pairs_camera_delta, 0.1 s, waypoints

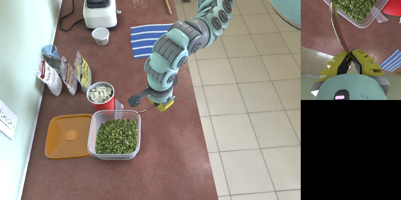R 28 8 752, 1 44 90, -67 -66 33, 0. Camera 802, -2 -56 -83

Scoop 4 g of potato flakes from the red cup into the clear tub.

position x=-12 y=-3 z=-1 rotation rx=-1.9 ry=-8.8 rz=-1.0
